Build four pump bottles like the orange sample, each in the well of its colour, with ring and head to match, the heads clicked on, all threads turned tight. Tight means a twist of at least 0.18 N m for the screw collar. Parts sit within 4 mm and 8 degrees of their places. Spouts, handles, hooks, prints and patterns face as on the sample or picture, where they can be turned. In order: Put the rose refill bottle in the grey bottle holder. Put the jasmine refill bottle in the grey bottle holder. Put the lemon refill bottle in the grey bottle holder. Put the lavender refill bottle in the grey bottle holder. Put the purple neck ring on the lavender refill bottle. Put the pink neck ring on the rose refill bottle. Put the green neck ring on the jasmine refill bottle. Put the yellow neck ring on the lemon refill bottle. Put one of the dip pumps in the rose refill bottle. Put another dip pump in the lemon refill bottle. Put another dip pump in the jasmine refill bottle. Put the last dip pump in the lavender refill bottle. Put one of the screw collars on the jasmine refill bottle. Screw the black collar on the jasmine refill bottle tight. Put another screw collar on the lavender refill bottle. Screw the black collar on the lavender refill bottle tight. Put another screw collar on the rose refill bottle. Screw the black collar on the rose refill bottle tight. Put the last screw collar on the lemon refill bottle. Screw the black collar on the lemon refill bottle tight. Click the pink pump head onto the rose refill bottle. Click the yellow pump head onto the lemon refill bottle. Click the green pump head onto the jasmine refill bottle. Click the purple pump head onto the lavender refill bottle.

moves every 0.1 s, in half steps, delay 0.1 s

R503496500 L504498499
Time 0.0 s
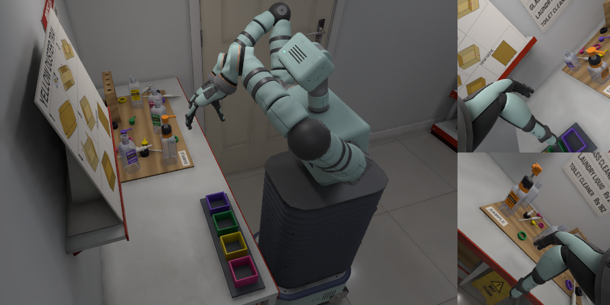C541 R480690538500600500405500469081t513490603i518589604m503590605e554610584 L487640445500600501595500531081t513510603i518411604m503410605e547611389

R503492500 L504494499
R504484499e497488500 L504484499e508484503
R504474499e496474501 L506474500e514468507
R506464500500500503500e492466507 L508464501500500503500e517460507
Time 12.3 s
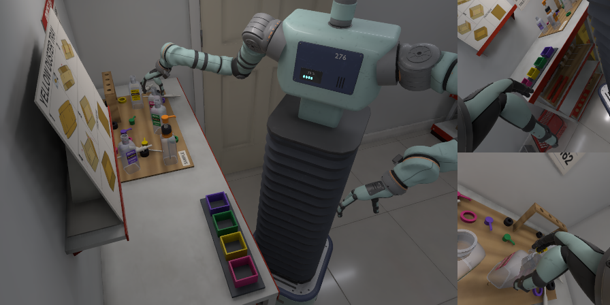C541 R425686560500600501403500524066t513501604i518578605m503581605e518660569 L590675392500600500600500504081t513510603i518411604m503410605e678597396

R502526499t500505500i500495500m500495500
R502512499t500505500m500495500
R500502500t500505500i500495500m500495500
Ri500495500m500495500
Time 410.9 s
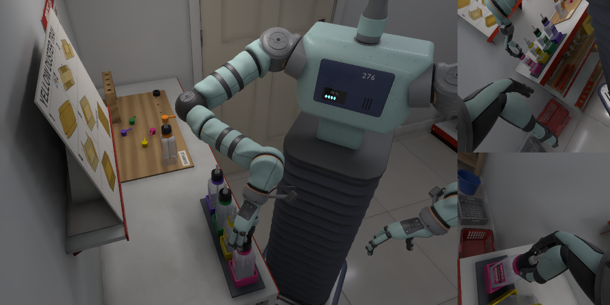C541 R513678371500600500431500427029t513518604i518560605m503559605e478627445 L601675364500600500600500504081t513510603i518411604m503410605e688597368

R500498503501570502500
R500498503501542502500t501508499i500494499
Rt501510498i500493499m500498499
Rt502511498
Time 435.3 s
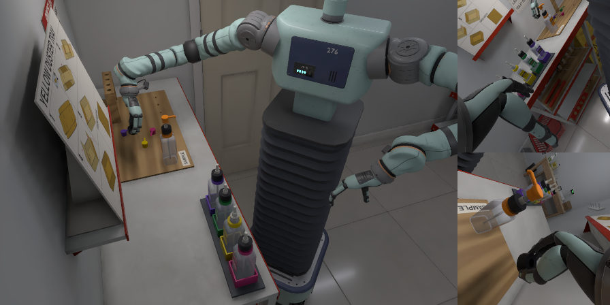C541 R420679486474595484552500415028t513516604i517557605m503555606e470640564 L587675402500600500600500504081t513510603i518411604m503410605e674597406

R547476408498478501500
R550474408497476500500
R554474410499476498500
R557476413499478498500
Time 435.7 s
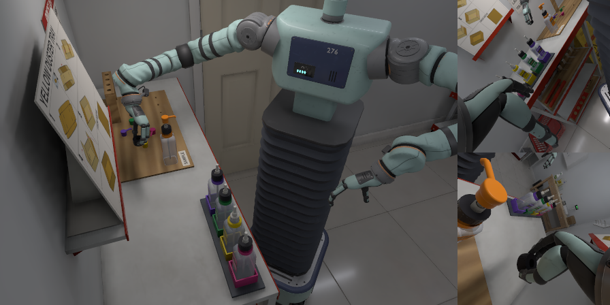C541 R431674465477595480567500425028t513516604i517557605m503555605e463639551 L587675402500600500600500504081t513510603i518411604m503410605e674597406

R562476416499478498500e486510432
R565476419499478498500
R568478420497476500500
R569478421498476501500
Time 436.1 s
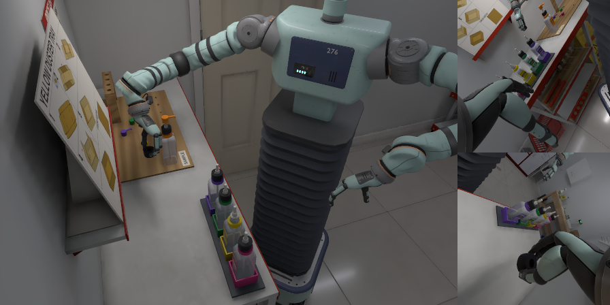C541 R444670445481595476578500438028t513516604i517557605m503555605e459640536 L587675402500600500600500504081t513510603i518411604m503410605e674597406

R572478424500476500500
R575480424499476498500
R576480429499476498500
R578480432499476498500
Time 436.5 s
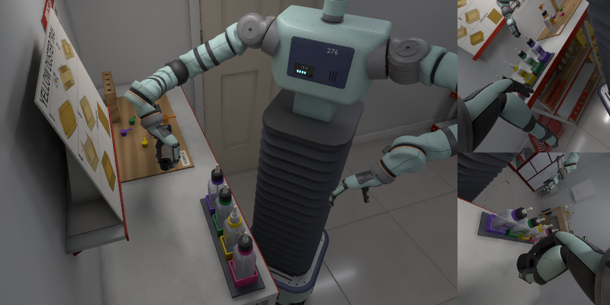C541 R460666427486595473589500454028t513516604i517557605m503555605e458640519 L587675402500600500600500504081t513510603i518411604m503410605e674597406

R581480435499474498500e520502416
R582482436498474501500e526502414
R584482438498472501500
R585484439499470498500
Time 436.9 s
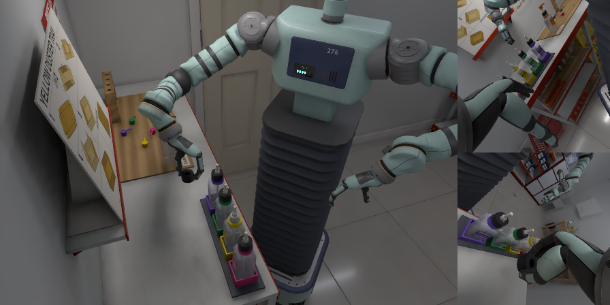C541 R479663412491595471596500472028t513516604i517557605m503555605e461640500 L587675402500600500600500504081t513510603i518411604m503410605e674597406

R586484441499470498500
R584486445499468498500
R578488453499466498500
R569492461498464501500
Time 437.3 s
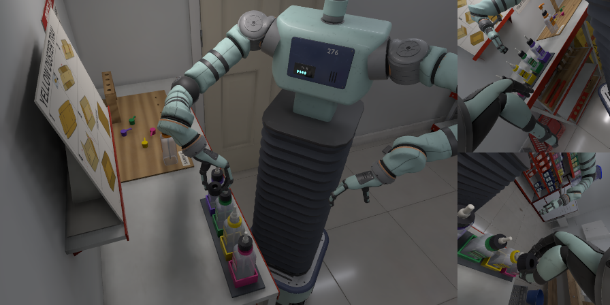C541 R498660398500595470600499497028t513516604i517557605m503555605e470636482 L587675402500600500600500504081t513510603i518411604m503410605e674597406

R552496471498464501500
R537498481499466498500
R522500492499474498500
R509500498498480501500
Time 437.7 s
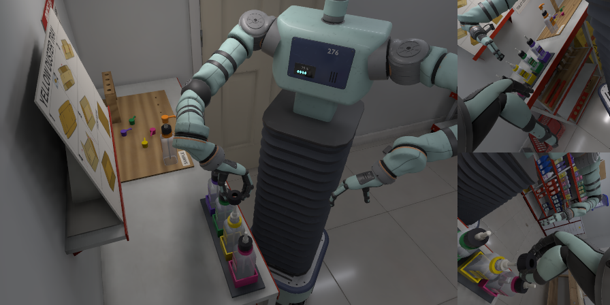C541 R509660392508595470597499524028t513516604i517557605m503555605e479631468 L587675401500600500600500504081t513510603i518411604m503410605e674597406

hold
R498498504500498500500
hold
hold
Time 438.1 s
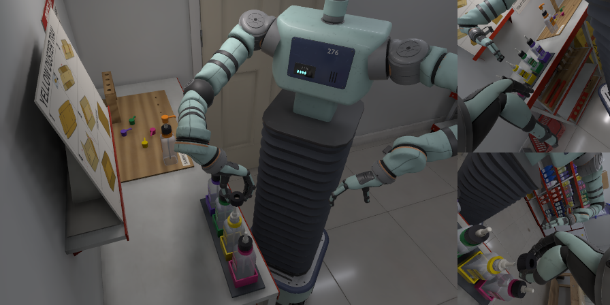C541 R509660391510595471595499530028t513516604i517557605m503555605e481630465 L587675402500600500600500504081t513510603i518411604m503410605e674597406

R500496503
hold
R498496504
R498498507
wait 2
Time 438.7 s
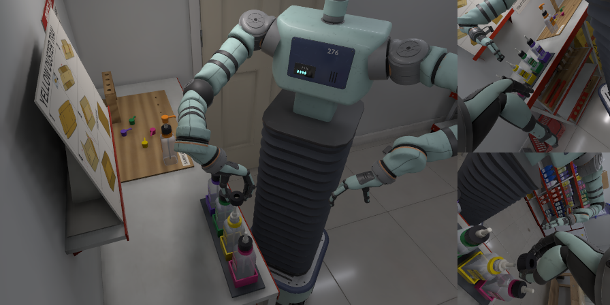C541 R509660392510595471595499530028t513516604i517557605m503555605e481630466 L587675402500600500600500504081t513510603i518411604m503410605e674597406

hold
R498510504493500498500
R495522504485500495500
R494528505479500494500
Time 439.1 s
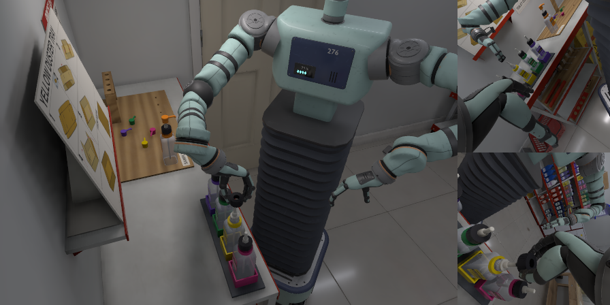C541 R509662392511594467595500530028t513516604i517557605m503555605e481631467 L587675401500600500600500504081t513510603i518411604m503410605e674597406

R494530505478500496500
R497526505485500498500
R500524506
R500524506499500498500
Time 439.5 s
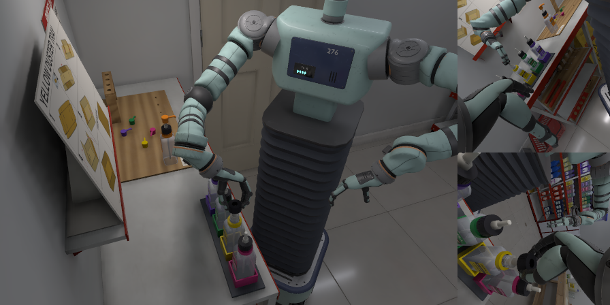C541 R508669392513589456595501530028t513516604i517557605m503555605e480640472 L587675402500600500600500504081t513510603i518411604m503410605e674597406

R498524507
R500518506
R498510504
R498504501501500502500
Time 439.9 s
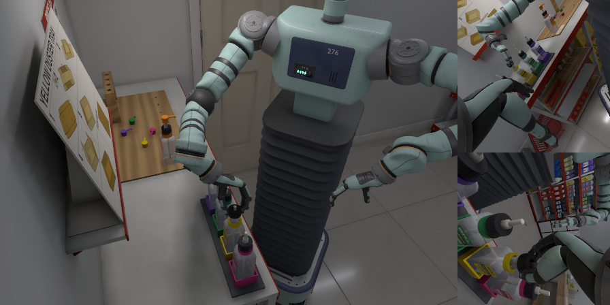C541 R508674392514589456595500530028t513516604i517557605m503555605e481643474 L587675401500600500600500504081t513510603i518411604m503410605e674597406

R502500499504500502500
R503500497515500505500
R503500497525500507500
R502502499519500507500
